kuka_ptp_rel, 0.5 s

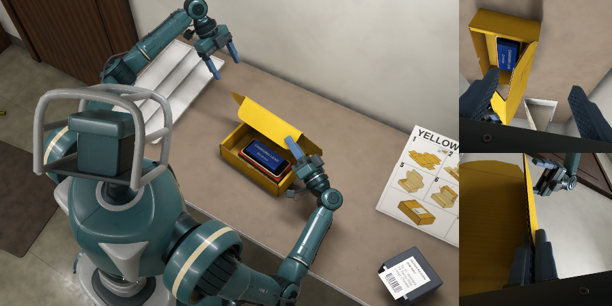R joints 20 20 -16 81 127 -61 -39, 523 -83 195, 28 93 25, -65 -1 76, 2. L joints 70 33 -42 61 88 -100 -66, 585 220 242, 0 -54 -84, 100 0 0, 80. Torso joints 381. Base. Camera -147 -510 1366, 38 38 -84, 67 -74 -4

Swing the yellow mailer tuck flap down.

R: PTP_REL {A1 1.55, A2 -2.55, A3 1.55, A4 -5.09, A5 0.43, A6 -5.19, A7 -9.82}
R: GRIP(30.3)
L: PTP_REL {A1 0.02, A2 -0.03, A3 -0.01, A4 -0.08, A5 -0.01, A6 0.00, A7 -0.04}
